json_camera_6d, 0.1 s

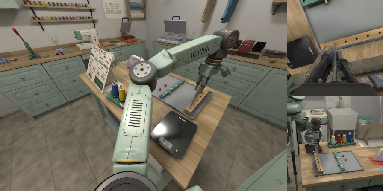R 322 -38 542, 0 77 64, 88 -31 37, 10. Base. Head -24 40. Camera 1355, 0 -77 -64
{"arm": {"position": [0.322, -0.038, 0.542], "rotation": [-0.480, -0.560, 0.675, 0.877, -0.307, 0.369], "gripper": 0.010}, "base": [0.000, 0.000, 0.000], "head": [-0.416, 0.697]}

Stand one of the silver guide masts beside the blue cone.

{"arm": {"position": [0.322, -0.038, 0.541], "rotation": [-0.480, -0.561, 0.674, 0.877, -0.308, 0.368], "gripper": 0.000}, "base": [0.000, 0.000, 0.000], "head": [-0.414, 0.696]}
